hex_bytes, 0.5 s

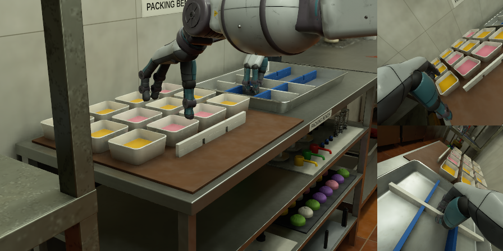R 254 443 1732, 6 100 7, -59 9 -80, 5, tips 21 45 152, 30 71 155, 5 71 154. L -45 301 1053, -10 99 9, 68 13 -72, 111, tips 21 8 153, 30 -123 155, 5 -124 154. Base. Camera 479, 0 32 95, 100 0 0

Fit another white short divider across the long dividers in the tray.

800800800800800800E207F276281E80189881B7FF862810800800800800800800112800800800800800800800800800800800800
